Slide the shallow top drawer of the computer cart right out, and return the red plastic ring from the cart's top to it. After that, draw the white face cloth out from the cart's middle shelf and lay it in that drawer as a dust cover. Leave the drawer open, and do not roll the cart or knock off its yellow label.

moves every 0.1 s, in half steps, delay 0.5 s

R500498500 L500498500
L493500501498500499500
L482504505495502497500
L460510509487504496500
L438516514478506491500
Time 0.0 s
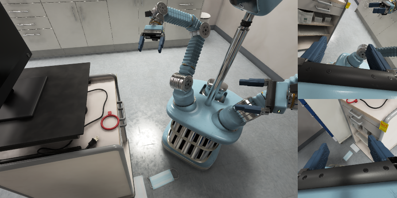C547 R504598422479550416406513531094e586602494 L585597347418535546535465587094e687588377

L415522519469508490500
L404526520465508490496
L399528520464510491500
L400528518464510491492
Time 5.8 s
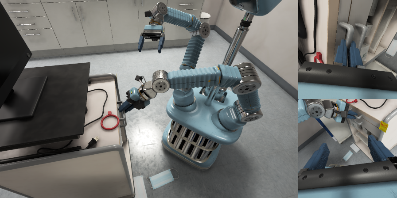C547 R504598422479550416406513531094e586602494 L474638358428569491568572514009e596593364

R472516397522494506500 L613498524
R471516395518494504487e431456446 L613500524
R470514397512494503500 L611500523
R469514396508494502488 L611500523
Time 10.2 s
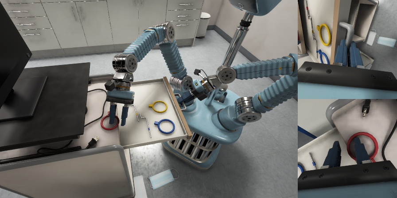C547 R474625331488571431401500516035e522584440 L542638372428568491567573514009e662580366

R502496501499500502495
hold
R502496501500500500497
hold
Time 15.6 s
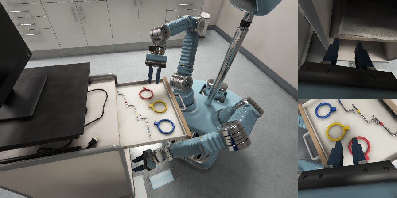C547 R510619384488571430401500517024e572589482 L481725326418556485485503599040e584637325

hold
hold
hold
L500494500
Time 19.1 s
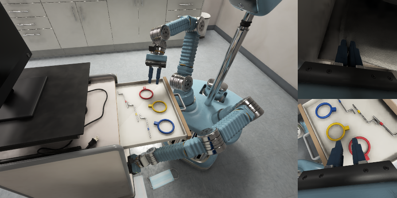C547 R510619384488571430401500517024e572589482 L463733322415550482480501598007e575654330

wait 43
L506504501
L516502503
L528496507
L546488511
L557482515
L552480512e528460480
L536484509e520472487
L521490503e510486494
Le504496497
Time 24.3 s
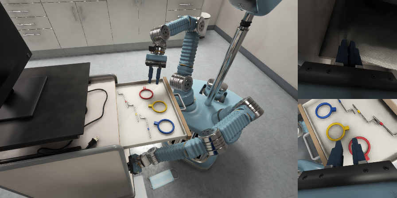C547 R510619384488571430401500517024e572589482 L466733322416551482479500598006e578651328

hold
hold
hold
hold
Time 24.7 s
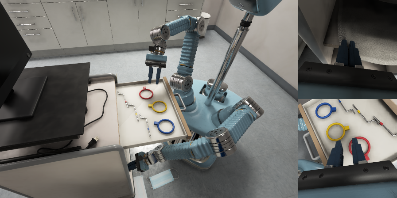C547 R510619384488571430401500517024e572589482 L475730324416551482479501598006e582645324

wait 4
L513490502500502500500
L527480504502504501500
L550464507503506499500
L571452510504510497500
L589440510504512497500
L599434511504512497500e589428468
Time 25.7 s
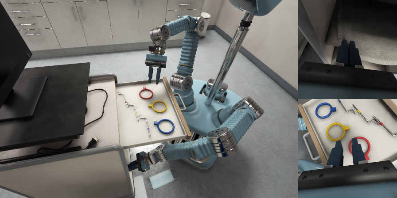C547 R510619384488571430401500517024e572589482 L476730324416551482480501598006e582644324

L604432511504514495500e594424477
L605432509504514495500e602426483
L602432505506512496500e606434487
L606432503507512495500
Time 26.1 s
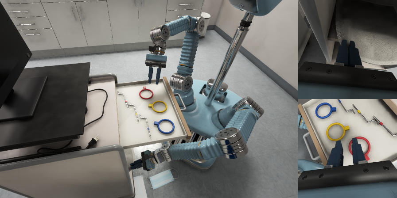C547 R510619384488571430401500517024e572589482 L487723326416552487484499599006e593634318

L605430500505512494500
L603430499504512493500
L602430496504512491500
L601428494504512491500
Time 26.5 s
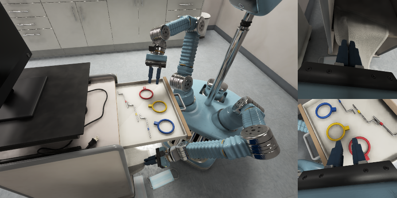C547 R510619384488571430401500516024e572589482 L507710327416555496493497600006e613620314

L598424490505510489500
L593418488503510488500
L585412486502510487500
L580406486502508487500
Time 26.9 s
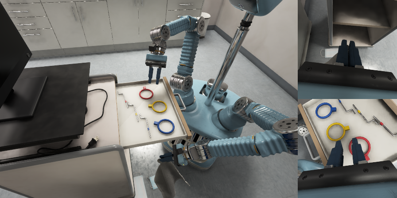C547 R510619384488571430401500516024e572589482 L525699327418558503499494600006e630611315

L568400489500506487500e573468569
L557392492498506486500
L547386499497506488500
L537382507497506488500
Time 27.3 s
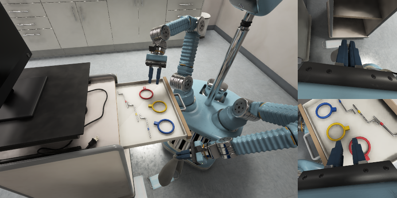C547 R510619384488571430401500516024e572589482 L546682324424564510506491599006e661601325

L529382514496506489500e513472564
L523380518495506491500e516486541
L518376518495504493500e517496524
L514376522496504494500
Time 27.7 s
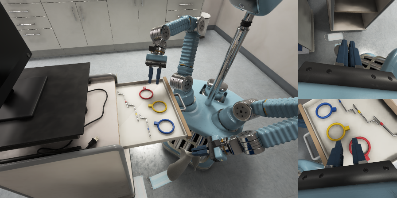C547 R510619384488571430401500516024e572589482 L558666322430570512508491599006e671595335

L508374524495504496500
L506374525
L504374524496502498500
R504496502 L503374526496500500500
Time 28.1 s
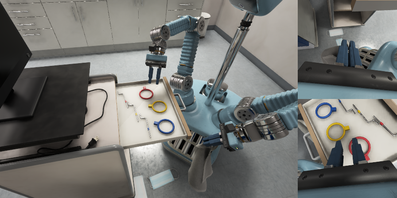C547 R510619384488571430401500517024e572589482 L565641324436576512512494599006e675589350

R513494502498498499500 L500374527496500503500
R525488499499496497500 L499376524497500505500
R549480495497494496500 L497374525498498508500
R572472493495492496503 L496376522499496511500
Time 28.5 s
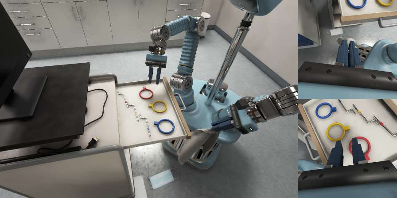C547 R510619384488571430401500517024e572589482 L566617328439578511513497599006e674587352

R594466490492488494500 L495378520499496511500
R605462485492486494508 L493382519500496513500
R607458481490484497500 L490388515499494515500
R609456478487482500508e508522524 L492394512500492518500e443486530
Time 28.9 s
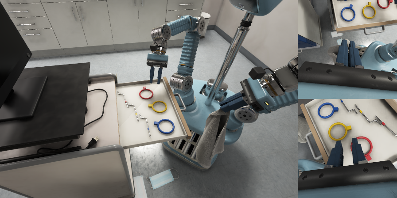C547 R512619384490570430401501515024e572590483 L567596332438578509513499599006e669584355

R606452474481482502500e503522526 L491402509501492521500e446492518
R604448475478484505503e503522526 L491412505503492521500e451496509
R596448478475486506500e505522522 L492420503501494521500e453496506
R582450482474488503500e503520521 L493432501500494518500
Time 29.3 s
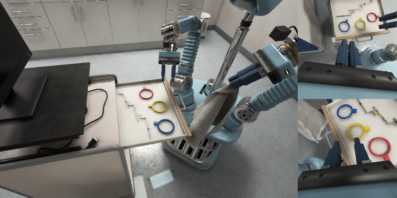C547 R529613381497568426400504508035e577593486 L566573336433574507510500599006e659579364

R560462487479490501500e501514516 L496450500500494513500
R537472493487494500500 L496468503502496510500
R517484497 L499482502
L500492500
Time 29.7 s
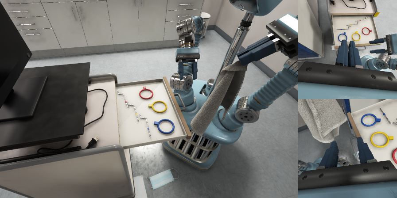C547 R550604376504559420400503497046e579597491 L564554338424565504505500600006e647577369

R500498500498500499500
hold
hold
hold
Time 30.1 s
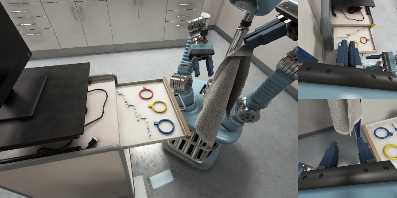C547 R563596373508548413400500491046e581600494 L563544339418557501501500600006e641577369

hold
hold
hold
hold
